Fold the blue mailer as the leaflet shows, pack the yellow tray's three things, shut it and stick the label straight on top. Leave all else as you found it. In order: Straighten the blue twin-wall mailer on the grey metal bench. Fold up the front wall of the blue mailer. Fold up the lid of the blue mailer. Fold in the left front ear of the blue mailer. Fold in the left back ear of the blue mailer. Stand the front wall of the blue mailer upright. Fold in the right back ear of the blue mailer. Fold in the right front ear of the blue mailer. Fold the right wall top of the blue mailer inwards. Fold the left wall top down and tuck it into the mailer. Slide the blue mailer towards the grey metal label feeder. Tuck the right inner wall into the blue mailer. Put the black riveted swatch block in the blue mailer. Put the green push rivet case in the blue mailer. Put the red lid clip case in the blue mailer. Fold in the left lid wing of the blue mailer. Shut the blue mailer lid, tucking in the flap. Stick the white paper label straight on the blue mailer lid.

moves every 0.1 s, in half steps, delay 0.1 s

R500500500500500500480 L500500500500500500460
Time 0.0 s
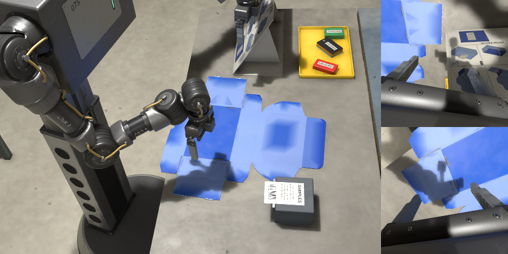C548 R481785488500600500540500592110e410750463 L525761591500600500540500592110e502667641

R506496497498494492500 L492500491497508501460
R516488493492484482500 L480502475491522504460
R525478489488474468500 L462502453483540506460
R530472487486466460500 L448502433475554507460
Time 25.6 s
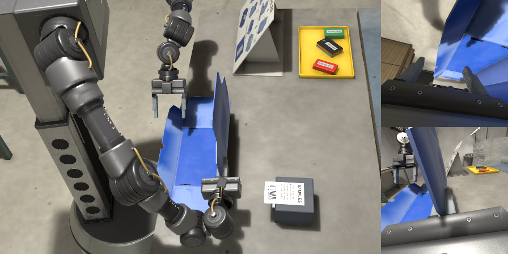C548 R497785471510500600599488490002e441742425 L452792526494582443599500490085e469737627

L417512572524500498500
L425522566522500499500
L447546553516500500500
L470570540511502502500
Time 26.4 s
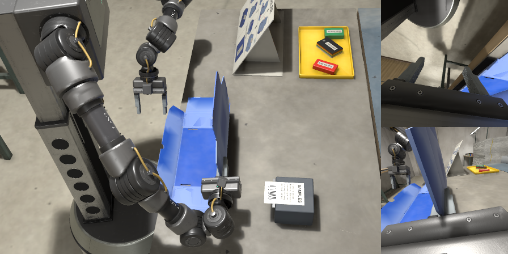C548 R497785471510500600599488490002e441742424 L435807545495591458599501489085e464742630

L581490500
L596492497
L599496488e525462501
L592506477
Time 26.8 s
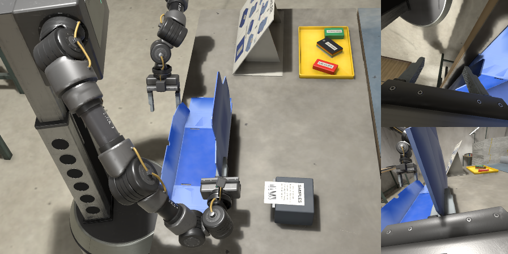C548 R497785471511500599599488489003e441742424 L449804545496590458599499489085e467738634

L579510458
L567510439
L546504423
L524498417
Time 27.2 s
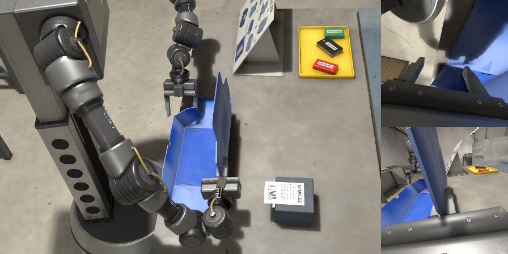C548 R497785471511500599599488489002e441742425 L463806536495591458599500489085e470734628

R495510501501498503500 L501500418
L486500420
L480498431
L480496447498496499460
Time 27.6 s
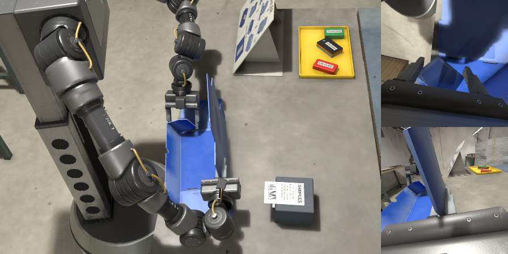C548 R496785470508499600599488492004e440743425 L463806522494591459599501488086e471734613

R501508510 L487496467497496498460
L498498480497496498460
L506498485497494498460
L509500484498494499460
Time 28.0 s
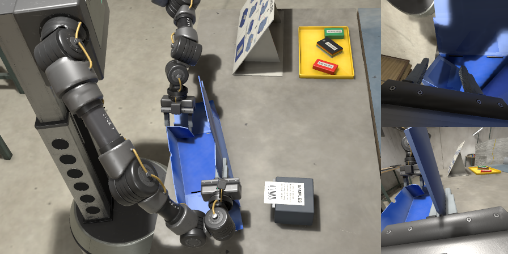C548 R496785470507500600599487493006e441743425 L460805518494591459599501487061e471734607

L506500485498496499460
L501502494500498500461
hold
hold
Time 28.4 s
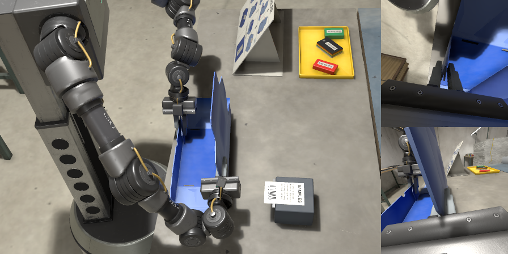C548 R497785472509500600599488491003e441742425 L462805516497591459600499491011e470734605

hold
L495484501501504503535
L494466503e517476503
L493452505
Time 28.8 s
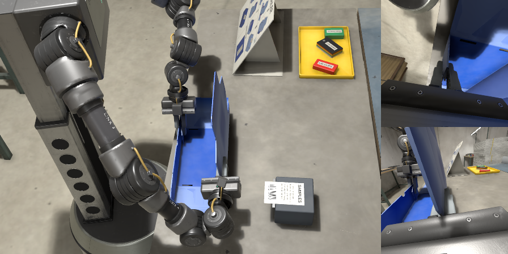C548 R497785471509500600599488491002e441742425 L462803516497591458600499492014e470734605

L499450506
L500448504
L504452505498506499460
L519466515498524483490
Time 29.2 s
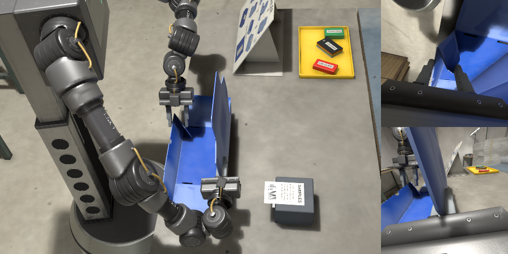C548 R497785471510500599599488490002e441742425 L461794517496591459599500490046e474728605

L540480527498546467460
L551490536500558456460
L553492537499562453465
L551492536499560453500
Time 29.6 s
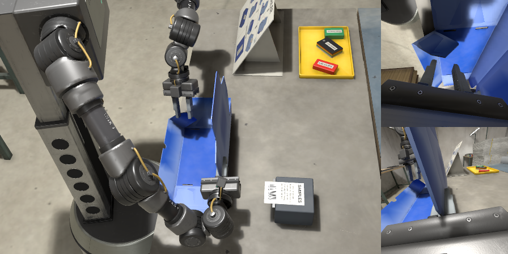C548 R497785471510500599599488490002e441742425 L468789522503591458590479462035e477722610

L550492533497562452500e512470555
L550490533497562452500
L551490536499562453500
L549490535499562453500
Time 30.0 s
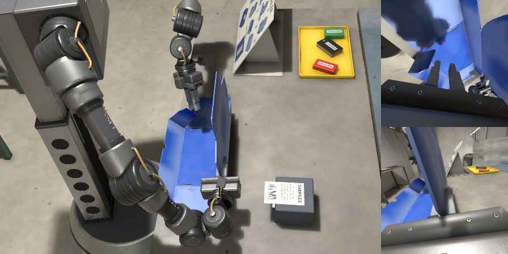C548 R497785471510500599599488490002e441742425 L477787529514587453556454431013e480717620

L550492533499562453500
L550492533496560454500
L553496533494554458500
L565516535486536469500
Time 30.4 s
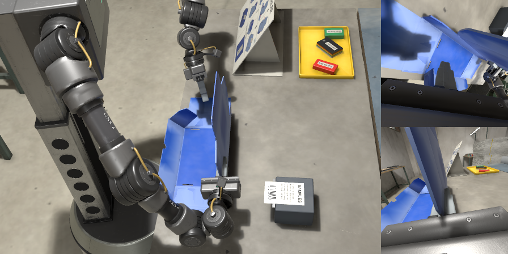C548 R497785471510500599599488490002e441742425 L486785536519581445509443418000e479714633

L579538539476516482500
L591552543469502494500e455554566
L592556537467496497500e460554542
L576558504473496498500
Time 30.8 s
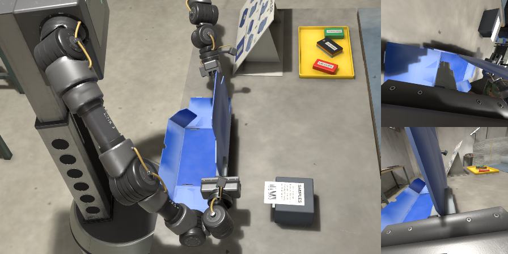C548 R497785472510500599599488490002e441742425 L501792544521569431493431428000e473720647

L547556470482498499500
L503540455
L457534462497500501500
L414534460
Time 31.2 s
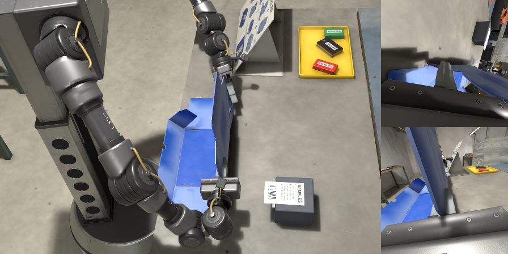C548 R497785471510500599599488490002e441742424 L510798542525561424493423436000e469728646

L396536448
R506506497502500501500 L524502498500500500500 B500500500
hold
L505506499501496498500
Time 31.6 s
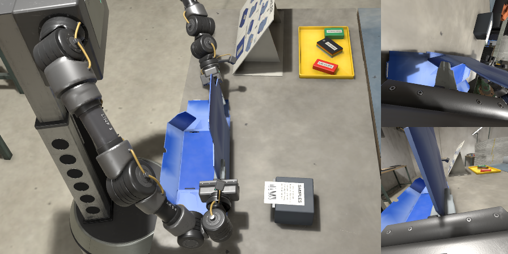C548 R496785469509500600599487491003e440743424 L504798543526560425492424436000e466731649

hold
R496504507 L457506491502500501500
L500502493
hold
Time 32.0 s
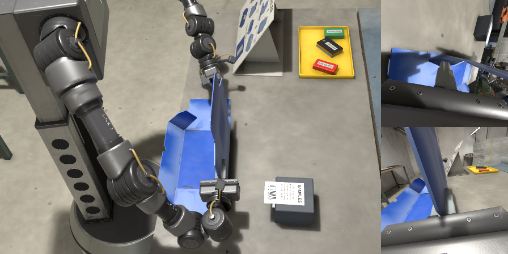C548 R496785469510500599599488490002e440742424 L500799542527561426492424435000e465732649

L501502494499500502500
hold
L500502496
L503500502501500503500
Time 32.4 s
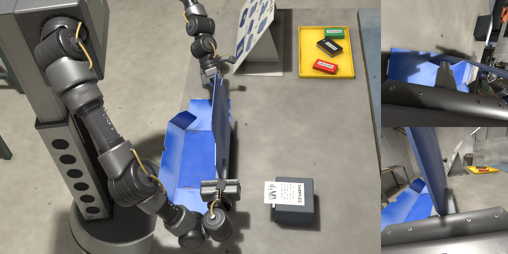C548 R497785469510500600599488490002e440742424 L500799542527561425493424435000e465732649

L511498509500502504500
L521498519500502504500
L531498522500502504500
L539502513500502504500
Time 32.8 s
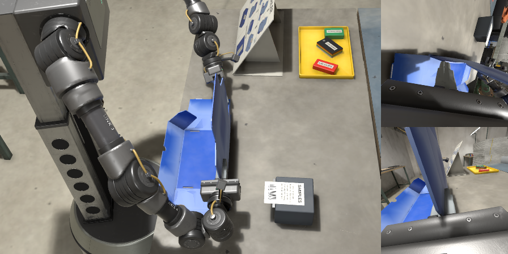C548 R497785470510500600599488490002e440742424 L503798544525561425494424436000e466730650

L546506501e517486478
L543508493
L533506494
L518506497
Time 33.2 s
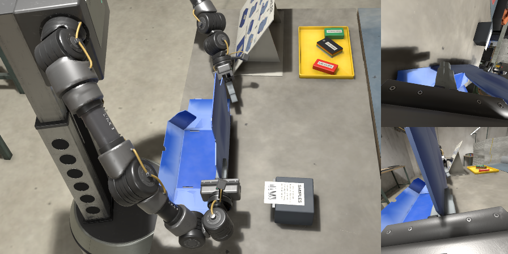C548 R497785470510500600599488490002e440742424 L511799544523562425494424436000e469728647

hold
hold
hold
hold
hold
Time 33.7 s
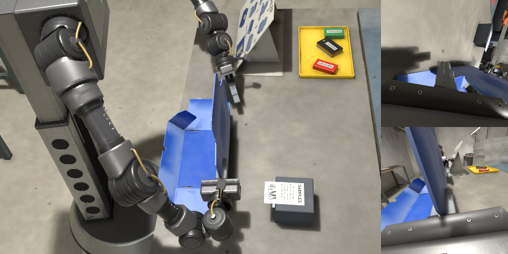C548 R497785470510500600599488490002e440742424 L512800544523562425494424436000e469728646

hold
L500502500
hold
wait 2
L499508478
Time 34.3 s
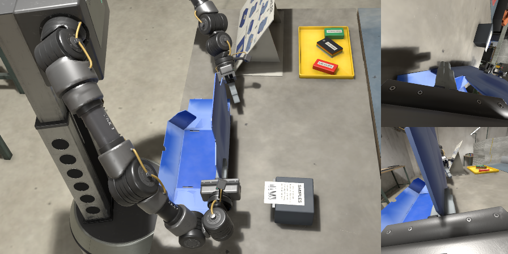C548 R497785470510500600599488490002e440742424 L512800544523562425494424436000e469728646

L491514460
L466516460498498499500
L440510477
L418506483
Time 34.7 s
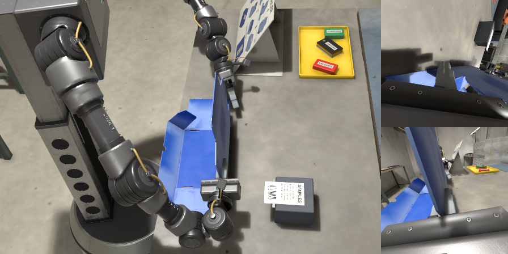C548 R497785470510500600599488490002e440742424 L510802539524561425494423436000e469731642

L414502474
L423500449
L441500427
L468500410e510516427
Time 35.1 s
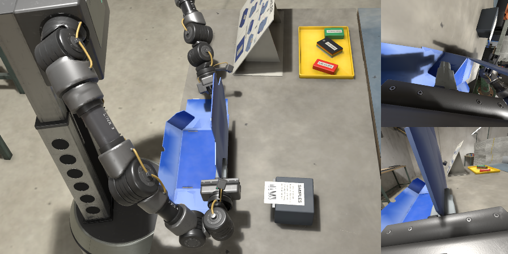C548 R496785470509500600599488491002e440742424 L494803534525561425495423436000e465736643

L494500406
L524498417
L539500432
L542500455
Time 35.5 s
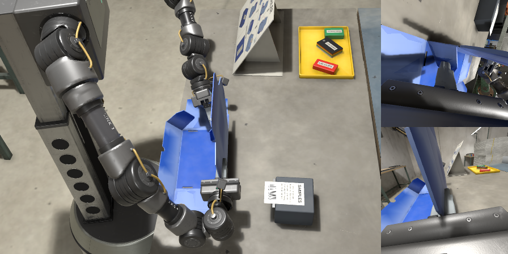C548 R497785470509500600599488491002e440742424 L492803517525561425495423436000e467739629

L533500471
L520500486
L507498495501500498500
L495484504503494495500
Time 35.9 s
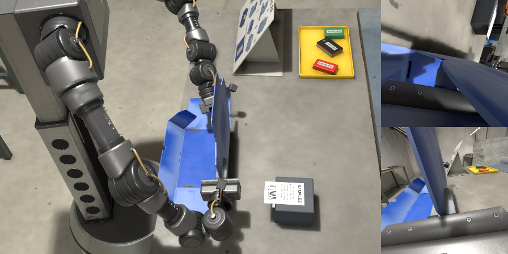C548 R497785470510500599599488490002e440742424 L498802510524561424495423436000e469737620

L482466511504488489540
L468444519507478479540
L461432528511472472540
L457444535517468466540e495506509
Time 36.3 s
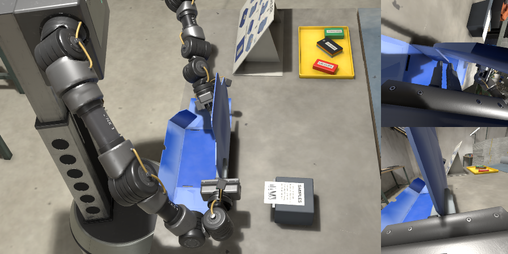C548 R497785470510500599599488490002e440742424 L495797512534561428494425434018e469737624

L460468542522468462530e506496478
L460488542527470460500e524472438
L460496542534472464500e542436390
L464502535544480472500e528452394
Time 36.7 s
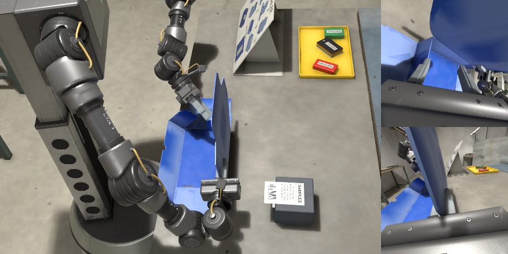C548 R497785470510500599599488490002e440742424 L487788519562557446492437423062e470736621

L469504526553490480500e496500431
L468510519558496487500e466550467
R499504502499500502500 L469510514560498493500e457562471
L468516512557498493500
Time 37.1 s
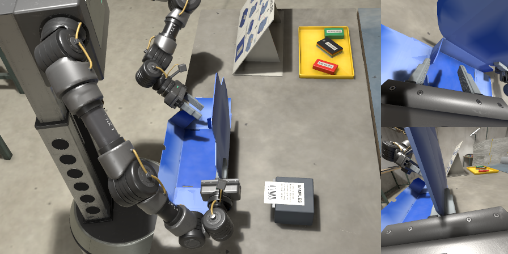C548 R497785470510499599599488490002e440742424 L480789525574561471491466407062e471733607

L466526508550500497500
L465552505534500497500
L465578505
L476584505
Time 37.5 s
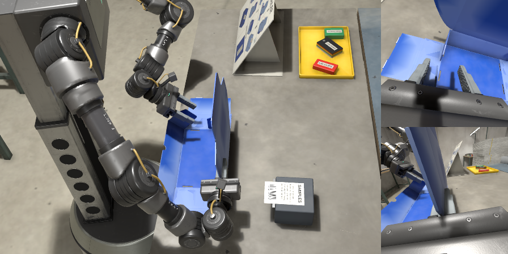C548 R497785470510500599599488490002e440742424 L473794527576564492491498400062e463743600

L489570503
L512542500
L530518496
L544496495
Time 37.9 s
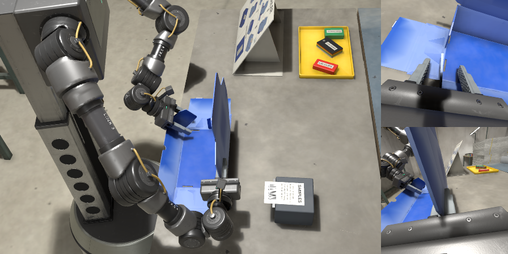C548 R497785470510500599599488490002e441742424 L471808527577564493491500400062e459747597

L544486495
L548484497
L550486497
L552490498
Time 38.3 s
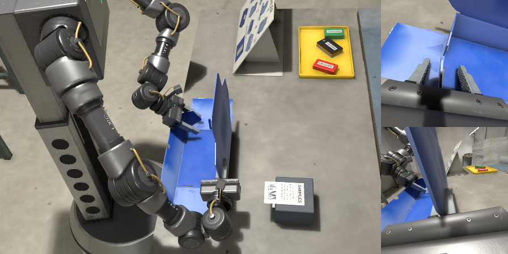C548 R497785470511500599599488489002e440742424 L478805527576565492490499400062e460747601

L552494498501498498460
L540500495502498497460
L522504494502498497460
L507506495500500496460
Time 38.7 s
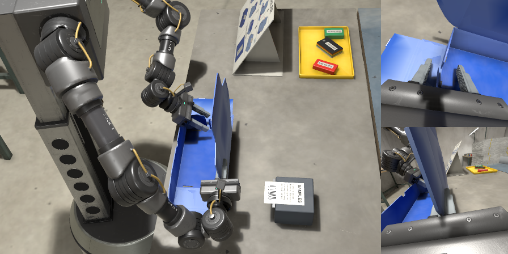C548 R497785470511500599599488489002e440742424 L486803526575565493491499400048e460747603

L505502496499500497466
hold
hold
hold
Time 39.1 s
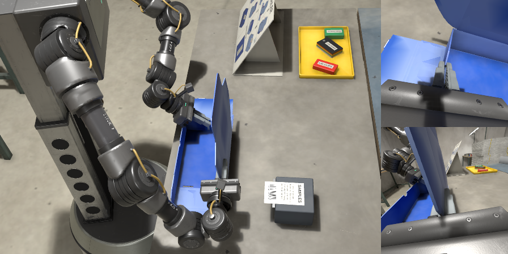C548 R497785469511500599599488489002e440742424 L487804525576565492490499400003e460747603

hold
R497504505501498503528
hold
hold
hold
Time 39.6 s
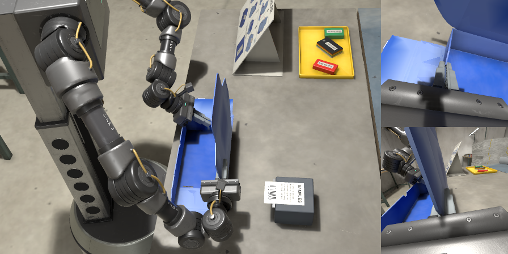C548 R497785470511500599599488489007e440742424 L487804525576565491489499401003e461747603

R502500501
hold
hold
hold
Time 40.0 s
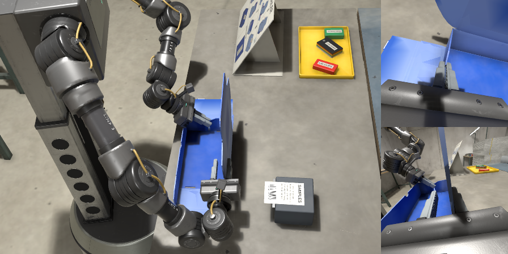C548 R497785470510500599599489490030e440743424 L487804525576565493491500400003e460747602

R502500501 L500502504
R507500511500498500500e511494502 L501502514500498500500
R513500521500494500500e518492505 L501502531500496500500
R518500529500492500500 L502502549500494500500
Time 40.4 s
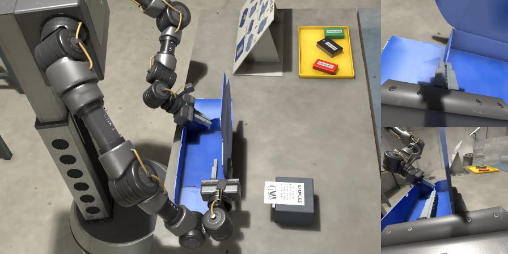C548 R497785471510500600599489490030e441742424 L487804526576565493491500400002e460747602

R517500531 L503502564501494498500
R517500531500494500500 L503502571500492500500
R518500529500494500500 L502504573500492500500
R519500527500494500500 L502504573501492498500
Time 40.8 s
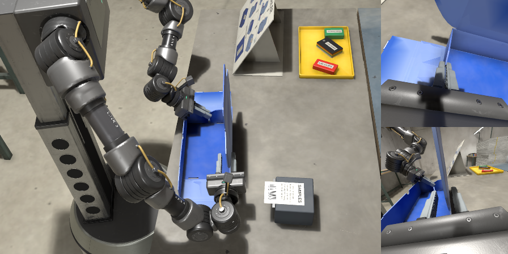C548 R500785476505500600599489495030e445742427 L488804536576565496495500400003e463745610

R518500529498494499500 L503504571501492498500
R516500528498494499500 L503504571500492500500
R518500529500492500500 L504504574501492498500e518476540
R518500529 L504504574501492498500
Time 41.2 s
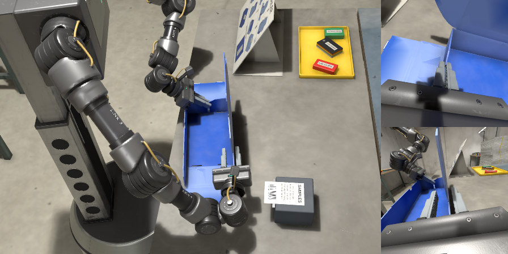C548 R504785481501500600599488499030e449743431 L488804549576565500500499400003e465742619

R518502529499494502500 L502504573501492498500
R519502527500494500500 L502504573501492498500
R519500527500492500500 L501504570501494498500
R518500529500494500500 L502504561500494500500
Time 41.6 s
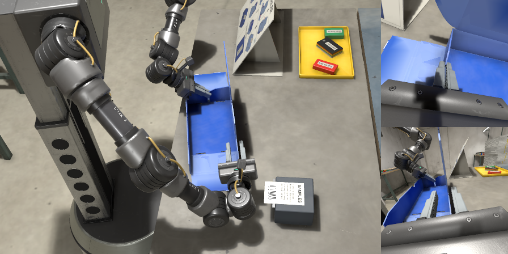C548 R507785487497500600599489503030e453744436 L488804562576565504505500400003e468738628

R516500528498494499500 L504504546501496498500
R511500518 L502504524
R506500506500498500500 L501504510501498498500
hold
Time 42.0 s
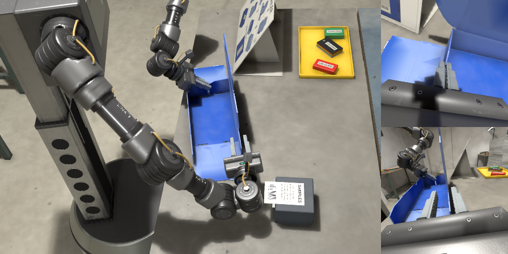C548 R510785492493500600599488507030e456745441 L488804571576565506508500400003e469734633

L501504503
R499500502500500500470
R504502500496508516500
R514506499493518540500
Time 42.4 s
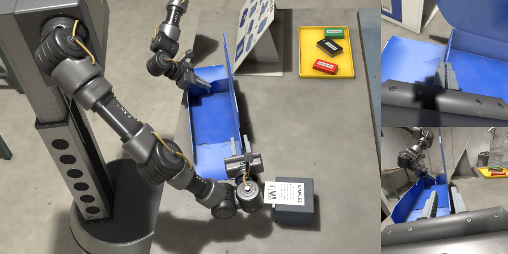C548 R510785492492500600599489508030e456745442 L488804571576565507509500400003e469735633

R521508496489526560500
R523510497489528567500
R524510495489528567500e517432450
R522514494489530567500e522424450
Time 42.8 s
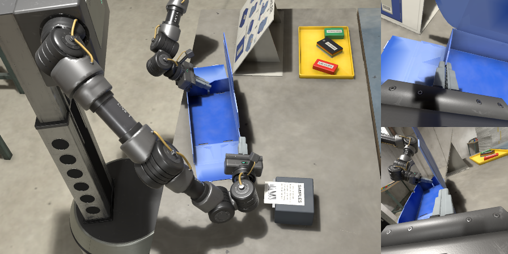C548 R513787491506506600597522493000e457739435 L488804571576564507509500400003e469734633

R521516491489530567500
R519516490488530569500
R521516491488528569500e507428460
R518516492487528566500e500436461
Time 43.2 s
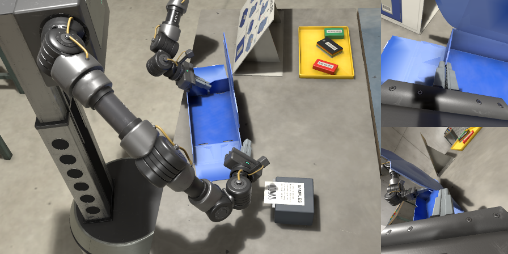C548 R517789490520518596574561473000e461725427 L488804571576564507509500400003e469734633

R517516494487528566500e496448467
R515514495487528566500e503452479
R513516501485526563500e510456490
R509526512483524555500e516468500
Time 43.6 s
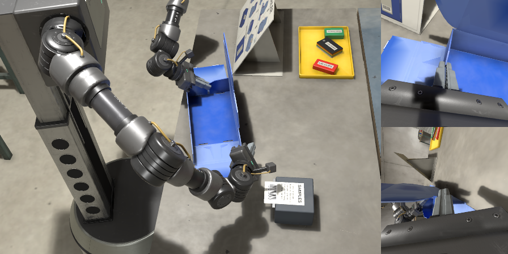C548 R521792488525536590534583457000e461715421 L488804571576564506508500400003e469734633

R501538535476518537500e524478514
R489552560468510519500e528488523
R464546555470502504500e510498510
R435528525
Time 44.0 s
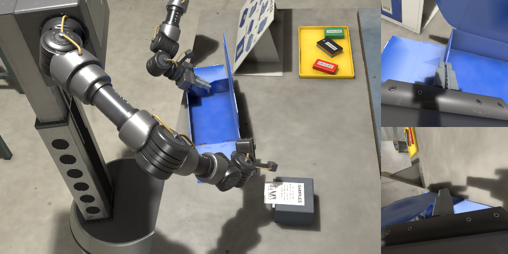C548 R521799494524555580505581442000e465710423 L488804571576564507509500400003e469734633

R415508504494500499500
R410502513
R422500540
R435500564
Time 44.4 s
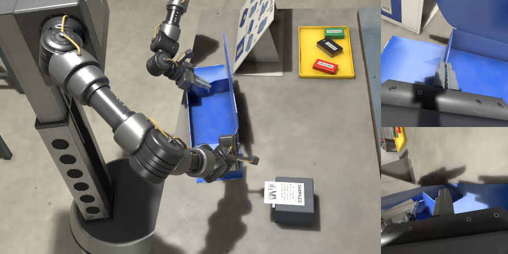C548 R507803498525561575505576436000e460710418 L488804571576564506508500400003e469734633

R461498584
R486500593e536520541
R515500587
R536500574
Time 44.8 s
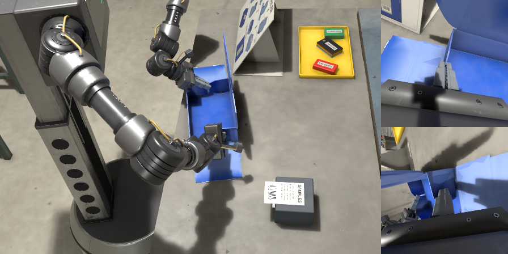C548 R498803512525561575505576436000e462714421 L488804571576564506508500400003e469734633

R544500553
R537500535
R524500518
hold
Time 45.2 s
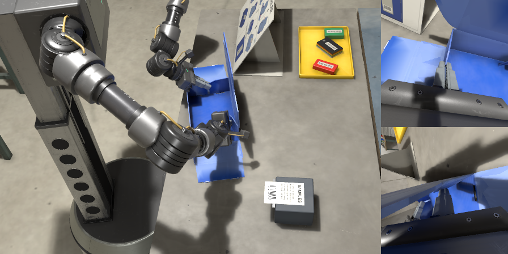C548 R504803524524561575505577436000e469716430 L488804572576564507509500400003e469734633

R497486501499498502500
R483468493500494504500
R464446482499490509500
R447434472499486513500
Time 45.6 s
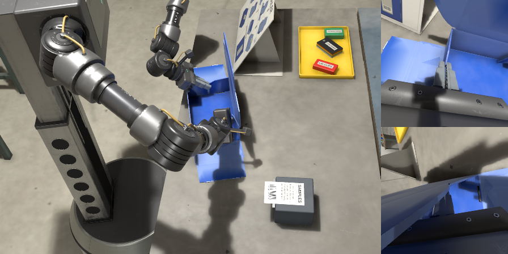C548 R504800524522562575506576436000e470714430 L488804571576564507509500400003e469734633

R428444456499484513500e474440448
R410468439499482513500e460456445
R399492426499484513500e437478434
R399500423499484513500e428490436
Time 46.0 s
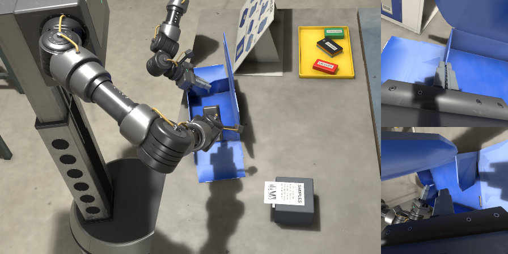C548 R492790516510564577506576436000e465704420 L488804571577564506509500400003e469734633

R399504423499484513500e430488441
R403506428498486512500e429492448
R420530438498488511500
R445564450
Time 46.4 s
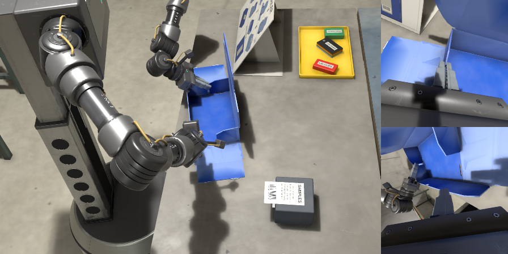C548 R472790502497565576506576436000e451702409 L488804571577564507509500400003e469734633

R491574467
R537554480
R574524499
R587508522
